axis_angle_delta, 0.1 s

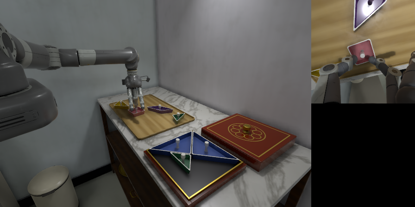R 626 228 881, -2 -3 -100, -54 -84 3, 30, tips 0 -28 176, 30 125 157, 0 26 178, -30 125 157. Camera 86 -511 1241, 64 67 -38, 70 -71 -5

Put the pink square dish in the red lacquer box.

position: 0.0 0.0 -1.5; rotation: 0.82 -0.57 0.01 0.5; gripper: 3.0; thumb: 0.0 0.0 0.0; index: 0.0 0.0 0.0; middle: 0.0 0.0 0.0; ring: 0.0 0.0 0.0
